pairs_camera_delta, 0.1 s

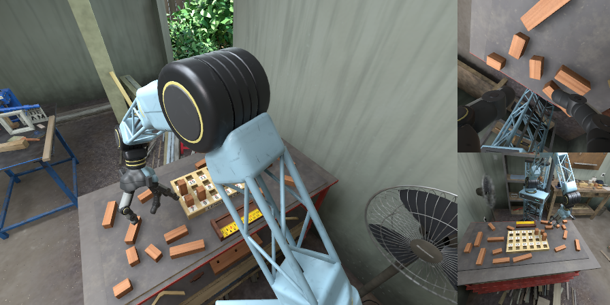R -299 214 719, 2 96 29, 56 -25 79, 50, tips 0 -38 175, 30 124 157, 0 35 178, -30 124 157. Base. Camera 822, 0 -76 -65

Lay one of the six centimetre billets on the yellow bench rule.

position x=-37 y=+52 z=-2 rotation rx=+0.5 ry=+16.1 rz=-3.4 grip=+1 thumb thumb_x=+0 thumb_y=+0 thumb_z=+1 index index_x=+0 index_y=+0 index_z=+0 middle middle_x=+0 middle_y=+1 middle_z=+0 ring ring_x=+0 ring_y=+0 ring_z=+0 | base forward=+0 left=+0 turn_left=+0.0
